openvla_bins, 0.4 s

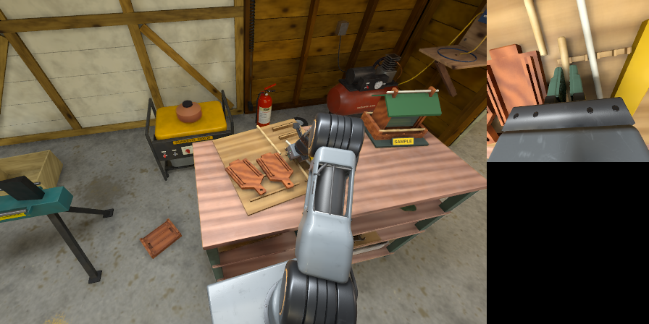R 217 -30 981, -19 27 94, 92 -28 26, 10. Base. Head -16 48. Camera 1604, 0 -67 -74

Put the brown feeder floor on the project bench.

134 129 127 128 129 128 0 128 128 128 128 128
